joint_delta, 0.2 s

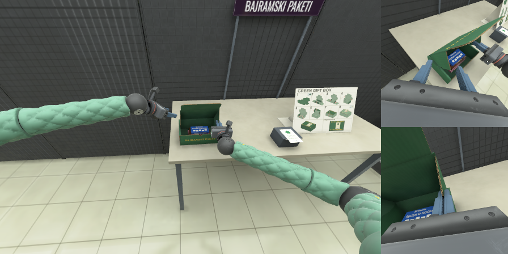R joints 36 48 -57 118 -27 -61 84, 818 -223 129, 100 -4 -7, -4 -100 -3, 2. L joints 84 49 -91 117 57 -37 30, 793 53 227, 54 -61 -58, -77 -63 -5, 59. Torso joints 652. Base. Camera 148 -6 643, 78 -6 -63, -7 -100 0

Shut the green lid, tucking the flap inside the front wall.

R501500500500502500498498 L544487488444744487275503 T499 B500500500
